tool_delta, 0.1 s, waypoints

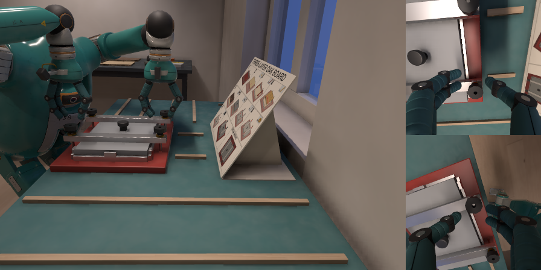R -350 234 725, 0 100 0, -97 0 23, 41, tips 0 -29 145, 12 28 146, -12 29 146. L -112 234 772, -1 100 0, 100 1 -9, 39, tips 0 29 145, 12 -28 147, -12 -28 146. Base. Camera 1178, 1 36 93, 100 -4 0

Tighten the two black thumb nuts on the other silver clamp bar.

R504499500500500491500t500500500i500501500m500500501 L475502500500500426501i500500500m500499500 B500500500
